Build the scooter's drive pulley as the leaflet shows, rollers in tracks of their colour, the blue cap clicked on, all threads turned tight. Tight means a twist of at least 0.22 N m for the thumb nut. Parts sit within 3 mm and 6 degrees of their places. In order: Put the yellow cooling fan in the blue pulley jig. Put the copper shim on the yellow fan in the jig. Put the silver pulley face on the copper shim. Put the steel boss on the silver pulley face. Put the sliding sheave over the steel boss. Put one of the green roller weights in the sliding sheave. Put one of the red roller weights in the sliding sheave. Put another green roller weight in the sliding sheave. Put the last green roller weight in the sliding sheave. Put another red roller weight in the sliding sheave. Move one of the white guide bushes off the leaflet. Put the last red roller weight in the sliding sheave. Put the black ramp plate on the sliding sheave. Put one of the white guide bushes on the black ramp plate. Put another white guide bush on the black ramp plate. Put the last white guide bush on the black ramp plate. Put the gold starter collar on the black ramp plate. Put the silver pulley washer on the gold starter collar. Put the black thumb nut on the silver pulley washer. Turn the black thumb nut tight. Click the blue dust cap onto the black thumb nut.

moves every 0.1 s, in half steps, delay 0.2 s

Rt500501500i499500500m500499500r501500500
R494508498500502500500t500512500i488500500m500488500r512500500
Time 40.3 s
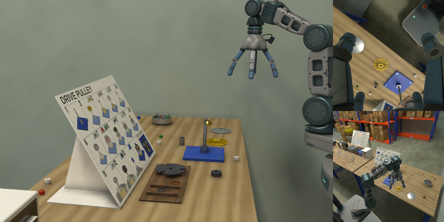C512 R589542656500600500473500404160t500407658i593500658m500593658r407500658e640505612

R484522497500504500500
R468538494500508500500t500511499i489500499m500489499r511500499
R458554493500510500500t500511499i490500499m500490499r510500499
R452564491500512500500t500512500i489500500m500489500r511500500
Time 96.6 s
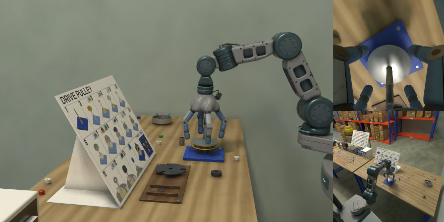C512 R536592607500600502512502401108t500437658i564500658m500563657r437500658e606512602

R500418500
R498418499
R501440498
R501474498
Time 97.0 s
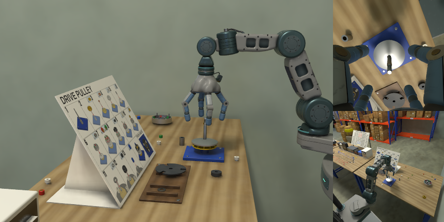C512 R536574607500600502512502401108t500437658i564500658m500563657r437500658e607510600

hold
hold
hold
hold
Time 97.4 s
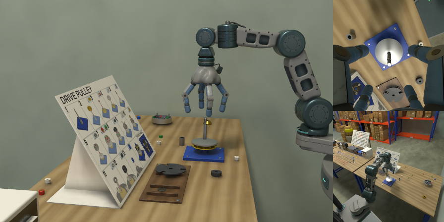C512 R536571607500600502512502401108t500437658i564500658m500563657r437500658e607510598

R499494504500504500500t500502500i498500500m500498500r502500500
R496486505500508500500t500512500i489500500m500488500r512500500e485498474
R493488510500512500500i489500500e475498465
R488496513500512500500t500512500i488500500m500488500r512500500e469498459
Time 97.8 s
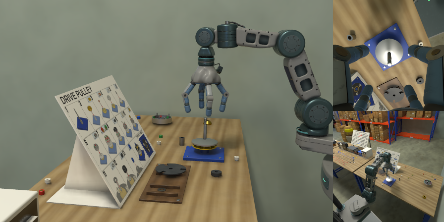C512 R536569608500600501509501400101t500440658i561500658m500560658r440500658e605510596

R488502519502516501500t500512500i488500500m500488500r512500500e464502449
R485510529502522501500t500512500i488500500m500488500r512500500e459508456
R480522536502528501500t500513500i487500500m500488500r513500500e459516483
R476530545502532501500t500513500i487500500m500487500r513500500e455526503
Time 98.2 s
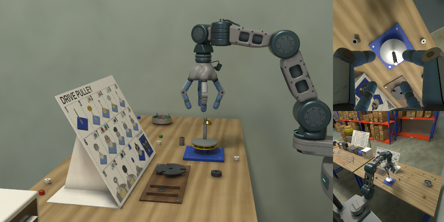C512 R533568611500600501497501400069t500457658i546500658m500545658r455500658e598511588

R474534549502534501500t500511500i487500500m500488500r513500500e449532509
R472534542500534500500t500506500i494500500m500494500r506500500e448534511
R473536540500534500500t500503500i494500500m500494500r505500500
R476538543502534501500t500503499i495500499m500496499r505500499
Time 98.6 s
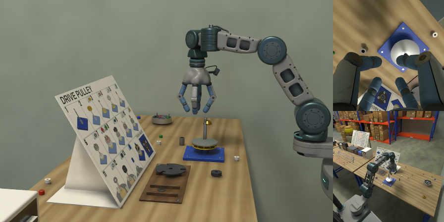C512 R527575621501600501473501404042t500471658i532500658m500532658r469500658e587518590

R476538543502534501500t500507498i490500497m500491497r509500497
R475538540499534502500t500501500i498500500m500499500r501500500
R475540540499536502500t500498501
R476544537500536500500i503500501
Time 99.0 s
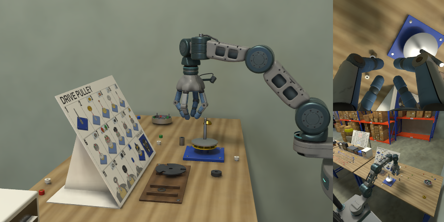C512 R522583630501600501450501413031t500475657i525500656m500526656r475500656e580526595

R477546535502534501500
R481548534501534503500
R483548528499532502500
R488540517499526502500
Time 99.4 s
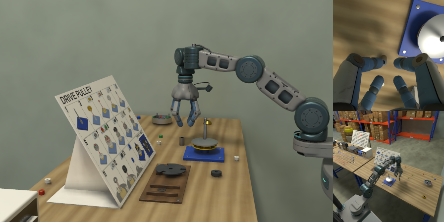C512 R518593637501600501430501429037t500472658i528500657m500528657r472500658e573536600

R495530511499518502500
R497516501500510500500
hold
hold
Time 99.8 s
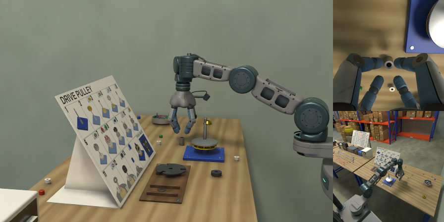C512 R516599639500600500420500440037t500472658i528500657m500528657r472500658e570543602

hold
hold
R500516500
R498532499
R499542497
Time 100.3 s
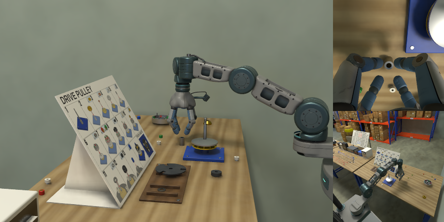C512 R516600640500600500420500440037t500472658i528500657m500528657r472500658e569544602

R501538498
R500530500
R500524500
hold
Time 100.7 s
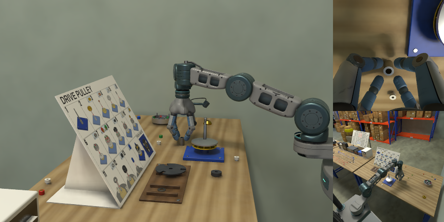C512 R516607639500600500420500440037t500472658i528500657m500528657r472500658e567552601

hold
hold
hold
hold
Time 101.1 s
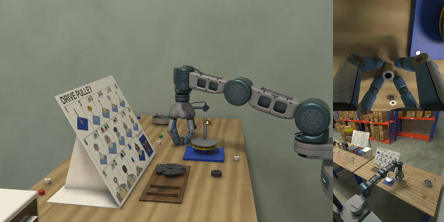C512 R516610639500600500420500440037t500472658i528500657m500528657r472500658e566553600

Rt500506500i495500500m500495500r505500500
hold
Rt500506500i495500500m500495500r505500500
Rt500506500i495500500m500495500r505500500
Rt500506500i495500500m500495500r505500500
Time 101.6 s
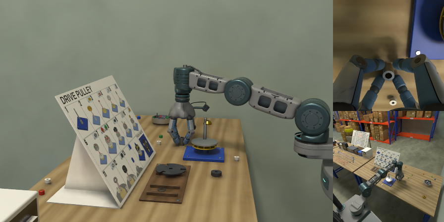C512 R516610639500600500420500440027t500478658i523500657m500524657r477500658e566553600

Rt500506500i495500500m500495500r505500500
Ri495500500m500495500r505500500
R500502500t500501499i499500500m500500499r503500500
R500502500t500506497i494500497m500493497r506500497
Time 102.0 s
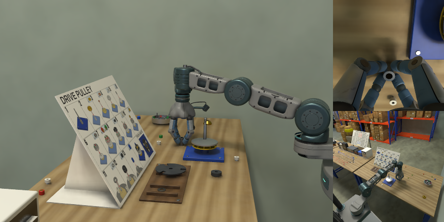C512 R516610639500600500420500440018t500483659i519500658m500520658r481500658e566553600

Rt500509495i488500494m500487494r511500494
Rt500512494i484500491m500483491r516500491
Ri485500492m500484492r515500492
R500496500
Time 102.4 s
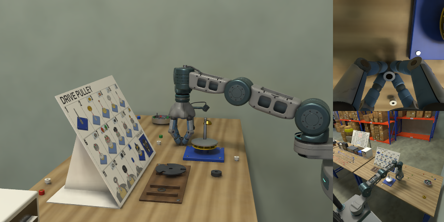C512 R516610639500600500420500440016t500484657i518500657m500519657r483500657e566553600

R500488500
R500474500
R500458500
R500460500499500502500
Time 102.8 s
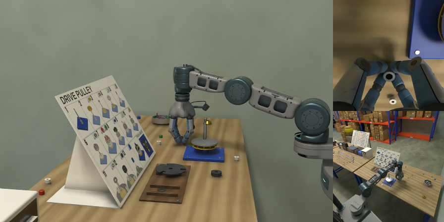C512 R516607639501600500420501440015t500484657i518500657m500519657r483500657e567551600

R502478501
hold
hold
R515478492
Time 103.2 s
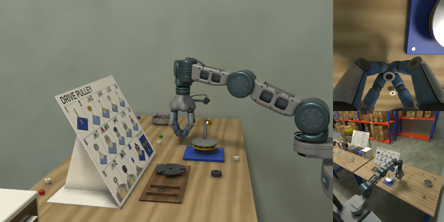C512 R516602639500600500420500440015t500484657i517500657m500519657r483500657e568546601

R530452484
R549424469
R564408457
R570400442501500498500e564396457
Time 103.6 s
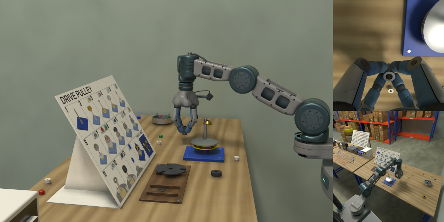C512 R522594636499600500420499440015t500484657i517500657m500519657r483500657e572538597

R566404430
R554422414
R542440398
R521468404
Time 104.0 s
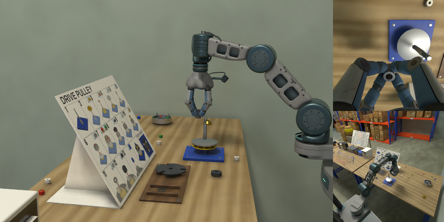C512 R534574622499600501420499440015t500484657i517500657m500519657r483500657e586519587

R507494431
R499506464
hold
hold
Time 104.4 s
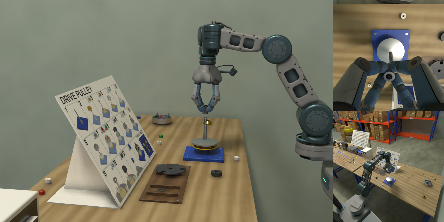C512 R536570607500600500420500440015t500484657i517500657m500519657r483500657e591514578

hold
hold
R500502500
R501506503
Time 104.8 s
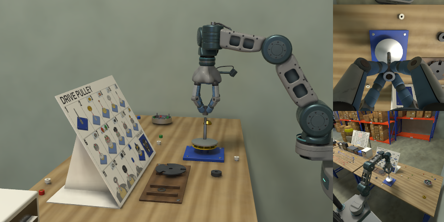C512 R537570607500600500420500440015t500484657i517500657m500519657r483500657e591514578

R501510503
R500512500501500498500
R500512500
R500512500
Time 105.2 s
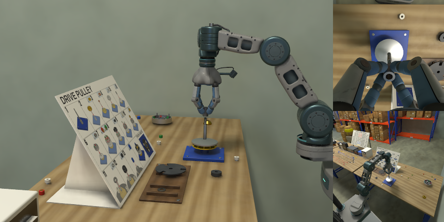C512 R537572608500600500420500440015t500484657i517500657m500519657r483500657e588516577

R500512500e490514484
R500512500e492514485
R501512498t500510495
R500510500
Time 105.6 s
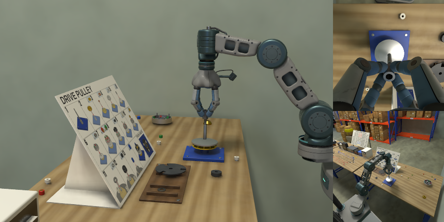C512 R537575607501600500420501440015t500484657i517500657m500519657r483500657e586518575

R500512500
R500512500
R500512500
R502510501
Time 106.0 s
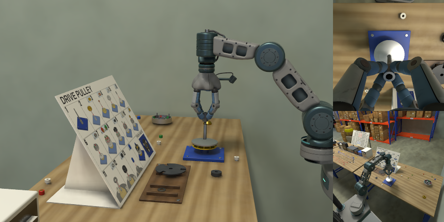C512 R537577607501600500420501440015t500484657i517500657m500519657r483500657e584521574

R502512501
R500512500
R500512500
R500510500
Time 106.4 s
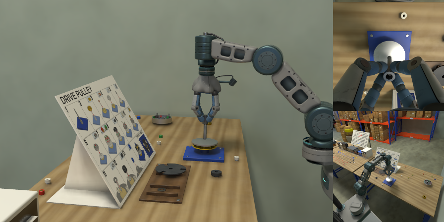C512 R537580608501600500420501440015t500484657i517500657m500519657r483500657e583523573

R500506500
hold
hold
hold
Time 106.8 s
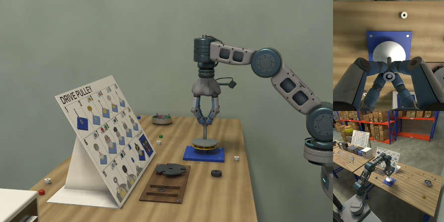C512 R537581607501600500420501440015t500484657i517500657m500519657r483500657e582525572

R500532500
R500562500e496564474
R500566500
R501546503
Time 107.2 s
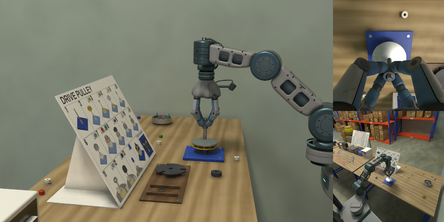C512 R537588607501600500420501440015t500484657i518500657m500519657r483500657e581531570

R501524503
R500508500
hold
hold
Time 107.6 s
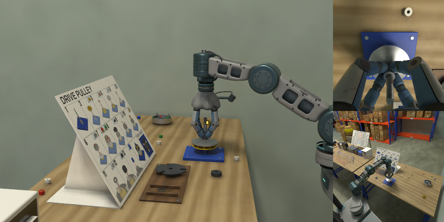C512 R537594607501600500420501440015t500484657i518500657m500519657r483500657e581537569

hold
Rt500505498i493500496m500492496r508500496
Rt500501500i501500500m500501500r501500500
Rt500498500i502500500m500502500r498500500
Rt500496500i504500500m500504500r496500500
Rt500491500i507500500m500507500r492500500
Rt500492500
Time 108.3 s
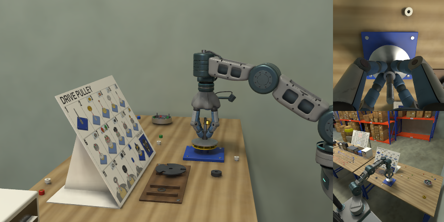C512 R537594608501600500420501440020t500482658i520500657m500522658r481500657e581537569

Ri503500500m500502500r496500500
hold
R500498500
R500494500e510494495
R500470500e518472495
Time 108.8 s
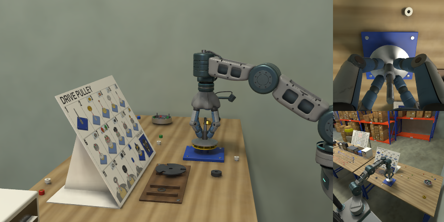C512 R537594608501600500420501440033t500474658i526500657m500526658r475500657e581537569

R500430500e530434499
R500406500
R500404500
R499420502
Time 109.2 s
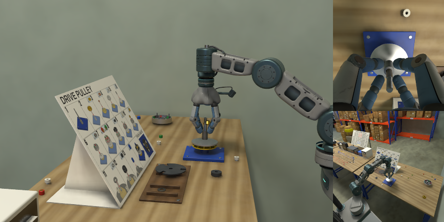C512 R537584607501600501420501440032t500474658i526500657m500526658r475500657e586525569

R501452503
hold
hold
hold
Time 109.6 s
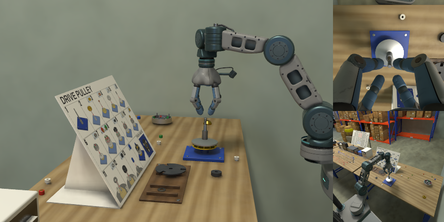C512 R537571608501600501420501440032t500474658i526500657m500526658r475500657e593514573

hold
hold
hold
B501500503
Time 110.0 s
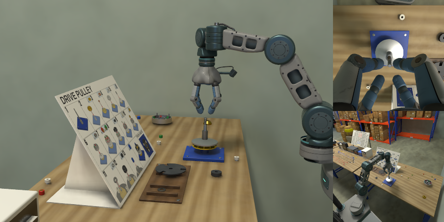C512 R537571608501600500420501440032t500474658i526500657m500526658r475500657e593514573

B503500508
B505500515
B507500521
R501500498 B508500526
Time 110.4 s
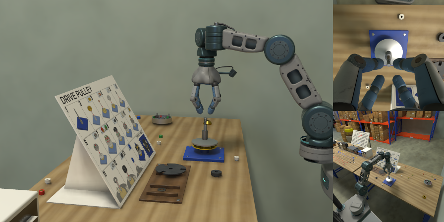C512 R535571606501600500421501439032t500474658i526500657m500526658r475500657e591514572

B510500531
B512500536
B514501541
R499500497 B515501546
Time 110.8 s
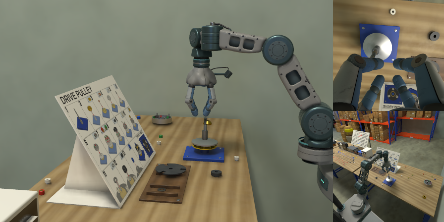C512 R529571594501600500426501433032t500474658i526500657m500526658r475500657e587514564

B517501549
B518501553
B520501558
B521501563
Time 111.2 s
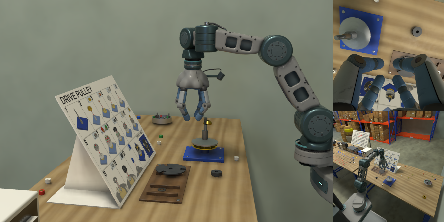C512 R520571573501600500437501423032t500474658i526500657m500526658r475500657e581514552

B522501566
B523502570
B525502573
R501500498 B526502574
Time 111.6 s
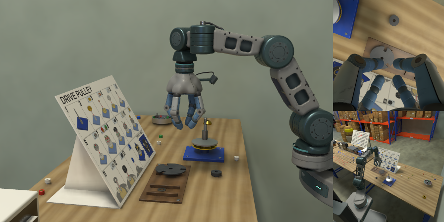C512 R513571543501600501453501412032t500474658i526500657m500526658r475500657e577514534

B526502576
B527502579
B527502581
B528502582
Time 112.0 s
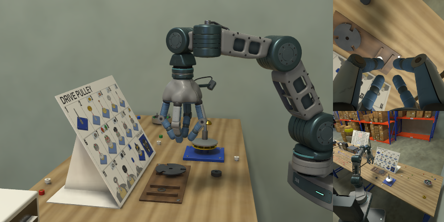C512 R512571506500600501475501403032t500474658i526500657m500526658r475500657e577514512

B528503584
B529503585
B529503583
B528503582
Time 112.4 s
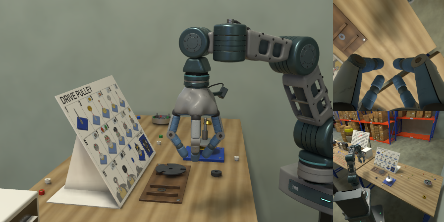C512 R521571466500600501501501400032t500474658i526500657m500526658r475500657e582514488

B528503582
B528503582
B528503580
B527502579
